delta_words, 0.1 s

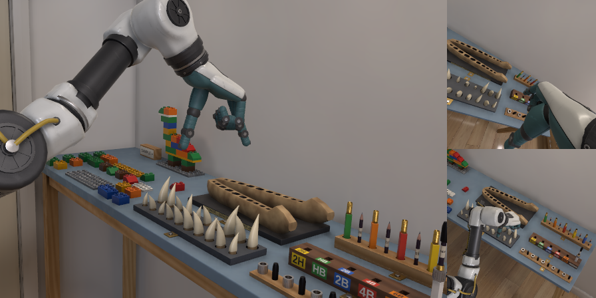R -5 156 827, 0 100 0, 90 0 44, 72, tips 15 -12 123, 15 106 124, 6 44 75, -10 40 66, -21 39 60. Base. Camera 1195, 1 20 98, 100 -4 0

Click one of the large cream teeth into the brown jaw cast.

R left 1 up 1 near 3 tipaway 0 close 1t500500500i500500500m500500500r500500500l500500500 B515504513
